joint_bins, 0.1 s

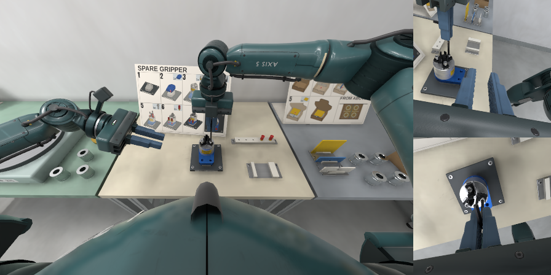R joints 101 17 -97 93 -79 86 -100, 441 -15 1026, -1 0 -100, -9 -100 0, 4. L joints 50 75 -56 124 -43 50 -67, 350 131 1062, -2 -92 -39, -100 2 0, 20. Torso joints 419. Base. Head 0 48. Camera 108 0 1345, 67 0 -74, 0 -100 0

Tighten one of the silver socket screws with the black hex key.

130 128 125 129 130 126 174 0 128 128 128 128 128 128 128 45 128 128 128 128 128 128
